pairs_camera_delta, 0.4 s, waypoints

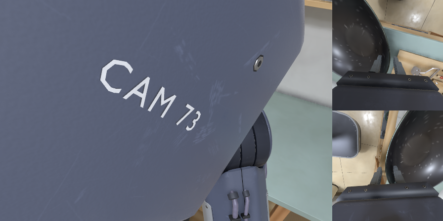R 100 172 796, 18 57 80, 20 -82 54, 33. L -9 30 954, 27 70 66, -88 -9 46, 33. Base. Camera 746, 0 -74 -67

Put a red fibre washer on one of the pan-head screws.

R: position x=-3 y=-33 z=-49 | L: position x=-13 y=-47 z=-34 | base forward=+0 left=+0 turn_left=+0.0
